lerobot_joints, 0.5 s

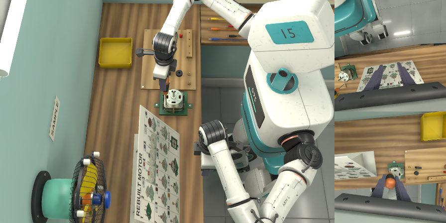R joints 110 45 -97 108 -74 93 85, 426 -192 229, 0 0 -100, -38 -92 0, 31. L joints 109 48 -79 121 -66 104 -111, 339 176 284, 0 0 -100, 16 99 0, 51. Torso joints 371. Base. Camera 526 628 1578, -6 -46 -89, -99 14 -1
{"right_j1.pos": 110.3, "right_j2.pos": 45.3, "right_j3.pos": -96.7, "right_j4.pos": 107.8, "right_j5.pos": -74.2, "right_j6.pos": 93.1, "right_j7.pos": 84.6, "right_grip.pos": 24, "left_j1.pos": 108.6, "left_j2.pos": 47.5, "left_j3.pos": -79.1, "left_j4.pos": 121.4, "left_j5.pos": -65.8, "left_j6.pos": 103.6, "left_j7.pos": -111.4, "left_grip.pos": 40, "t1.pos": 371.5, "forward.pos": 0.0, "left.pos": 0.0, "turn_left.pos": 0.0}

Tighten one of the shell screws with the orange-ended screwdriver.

{"right_j1.pos": 107.0, "right_j2.pos": 44.9, "right_j3.pos": -92.1, "right_j4.pos": 107.9, "right_j5.pos": -75.6, "right_j6.pos": 95.5, "right_j7.pos": 20.5, "right_grip.pos": 17, "left_j1.pos": 108.8, "left_j2.pos": 47.5, "left_j3.pos": -79.0, "left_j4.pos": 121.2, "left_j5.pos": -65.6, "left_j6.pos": 103.8, "left_j7.pos": -111.4, "left_grip.pos": 40, "t1.pos": 369.6, "forward.pos": -0.1, "left.pos": 0.0, "turn_left.pos": 0.0}
